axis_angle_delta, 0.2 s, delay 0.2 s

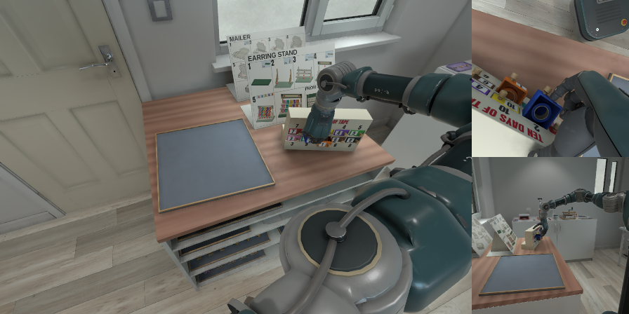R 251 -664 952, 42 -55 -72, -43 58 -69, 55, tips 15 -4 124, 15 89 126, 6 43 74, -10 40 66, -21 39 59. Base. Head -50 48. Camera 99 -63 1422, 43 -51 -74, -77 -64 0

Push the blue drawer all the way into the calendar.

position: 0.3 -0.4 0.1; rotation: -0.82 -0.50 0.29 2.1; gripper: 3.7; thumb: 0.1 2.2 0.0; index: 0.0 -0.2 0.0; middle: 0.0 0.0 0.0; ring: 0.0 0.0 0.0; little: 0.0 0.0 -0.1
base: 0.0 0.0 0.0
